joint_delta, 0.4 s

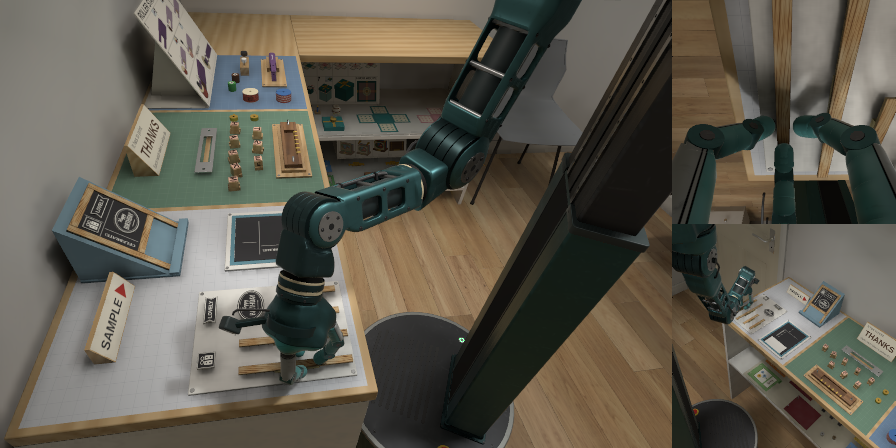R joints -59 16 80 23 -67 148, 266 393 881, -9 -5 -99, -2 -100 6, 21, tips 0 -18 152, 16 9 152, -16 9 152. Torso joints 804. Base. Camera 152 683 1456, 21 -70 -68, -94 -35 7

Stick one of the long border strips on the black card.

R500500499500500500485t500508500i493496500m506496500 B500500500
